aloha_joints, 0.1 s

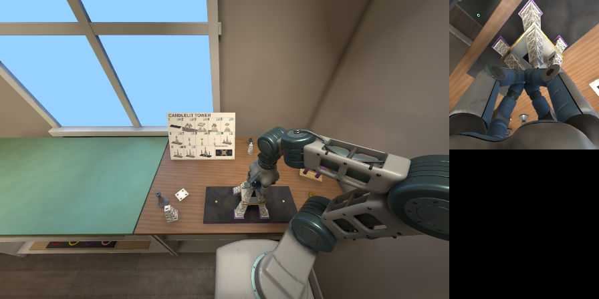R joints 43 -86 -23 136 6 65 38, 353 20 204, 5 -1 -100, 100 0 5, 0, tips 0 -9 156, 9 0 157, 0 10 157, -10 0 157. Torso joints 579. Base. Head 0 45. Camera 21 163 754, 71 0 -71, 0 -100 0
[0.751, -1.495, -0.395, 2.377, 0.097, 1.130, 0.658, 0.00, 0.000, -0.009, 0.156, 0.009, 0.000, 0.157, 0.000, 0.010, 0.157, -0.010, 0.000, 0.157, 0.579, 0.000, 0.000, 0.000, 0.001, 0.788]

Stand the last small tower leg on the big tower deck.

[0.751, -1.494, -0.393, 2.382, 0.096, 1.123, 0.659, 0.00, 0.000, -0.002, 0.152, -0.002, 0.000, 0.151, 0.000, -0.002, 0.150, 0.002, 0.000, 0.150, 0.579, 0.000, 0.000, 0.000, 0.001, 0.789]
